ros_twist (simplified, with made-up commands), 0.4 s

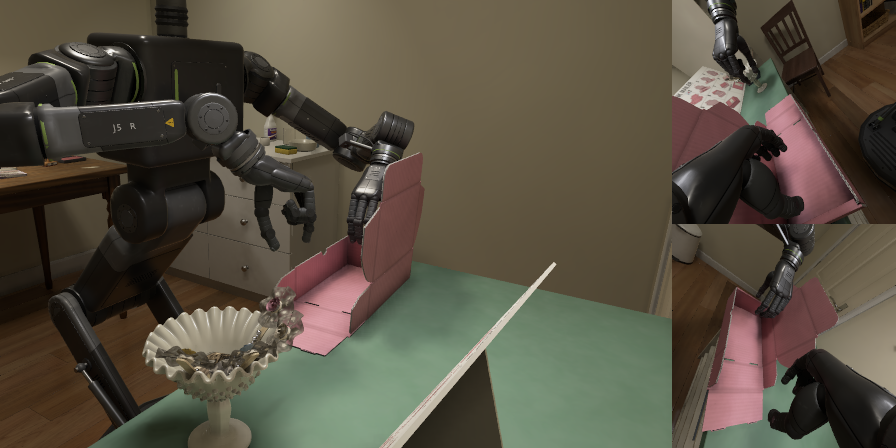R 430 -173 949, 19 -2 -98, 45 89 7, 25, tips 15 19 124, 15 74 125, 7 44 74, -10 40 66, -21 39 60. L 418 102 887, 0 0 -100, -10 99 0, 67, tips 15 -6 125, 21 -87 125, 4 -88 126, -12 -88 121, -28 -89 109. Base. Camera 883 -808 1209, -48 83 -29, 86 51 3

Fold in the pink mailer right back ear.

right_twist: {linear: {x: 0.128, y: 0.035, z: 0.056}, angular: {x: -0.09, y: -0.22, z: 0.04}}
right_gripper: {position: 0.025}
right_thumb: {thumb_x: 0.000, thumb_y: 0.000, thumb_z: 0.000}
right_index: {index_x: 0.000, index_y: 0.000, index_z: 0.000}
right_middle: {middle_x: 0.000, middle_y: 0.000, middle_z: 0.000}
right_ring: {ring_x: 0.000, ring_y: 0.000, ring_z: 0.000}
right_little: {little_x: 0.000, little_y: 0.000, little_z: 0.000}
left_twist: {linear: {x: 0.001, y: 0.000, z: 0.000}, angular: {x: 0.00, y: 0.00, z: 0.00}}
left_gripper: {position: 0.067}
left_thumb: {thumb_x: 0.000, thumb_y: 0.000, thumb_z: 0.000}
left_index: {index_x: 0.000, index_y: 0.000, index_z: 0.000}
left_middle: {middle_x: 0.000, middle_y: 0.000, middle_z: 0.000}
left_ring: {ring_x: 0.000, ring_y: 0.000, ring_z: 0.000}
left_little: {little_x: 0.000, little_y: 0.000, little_z: 0.000}
cmd_vel: {linear: {x: 0.000, y: 0.000}, angular: {z: 0.000}}
